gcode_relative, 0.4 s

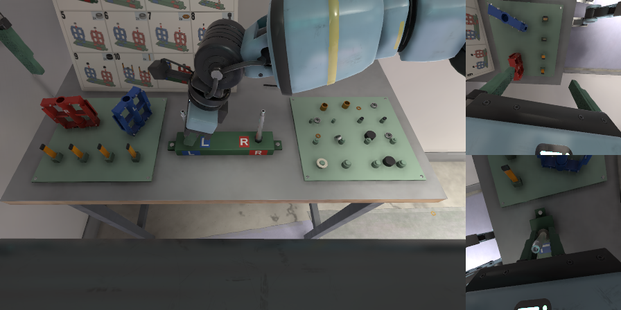R 469 92 42, 0 38 -93, 100 1 0, 22. L 433 331 198, 0 1 -100, -99 17 1, 110. Base. Head 0 60. Camera 191 0 437, 50 0 -87, 0 -100 0

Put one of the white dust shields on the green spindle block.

T1 G91 G1 X0.9 Y0.0 Z-5.6 A0.0 B0.0 C0.0 S17.4
